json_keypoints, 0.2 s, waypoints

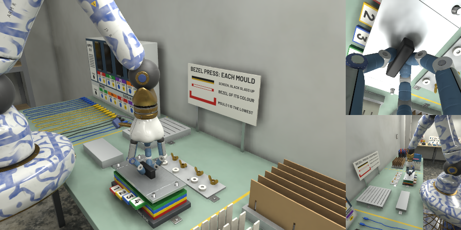R 374 -178 91, -2 0 -100, 100 7 -2, 9, tips 0 -19 146, 7 7 143, -6 7 143. Base. Camera 96 -732 473, 51 78 -35, 83 -55 -2
{"arm": {"points": [376.0, -178.0, 210.7, 359.7, -178.7, 90.9, 388.4, -176.6, 90.5], "thumb": [0.0, -18.5, 146.3], "index": [6.6, 6.9, 143.3], "middle": [-5.8, 7.0, 143.5]}, "base": [0.0, 0.0, 0.000]}

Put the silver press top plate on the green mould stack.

{"arm": {"points": [377.1, -178.9, 202.9, 358.1, -178.9, 83.4, 390.1, -176.3, 82.6], "thumb": [0.0, 13.5, 124.5], "index": [1.5, -15.0, 133.2], "middle": [1.2, -14.7, 132.5]}, "base": [0.3, 0.2, 0.000]}
